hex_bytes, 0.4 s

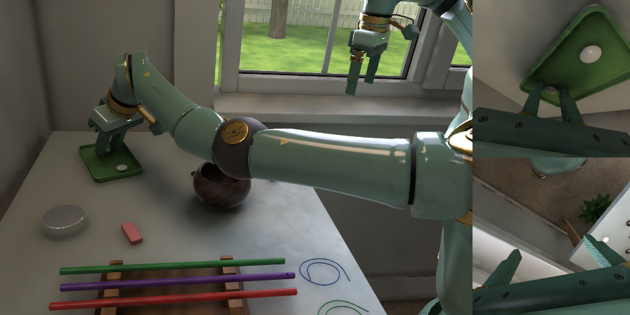R 312 262 889, 0 100 0, -59 0 -81, 110. L -247 417 772, -37 90 24, -54 0 -84, 31. Camera 437, 4 48 88, 100 -8 0

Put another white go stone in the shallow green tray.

8008008008008008000007E58017B2800800800AD0
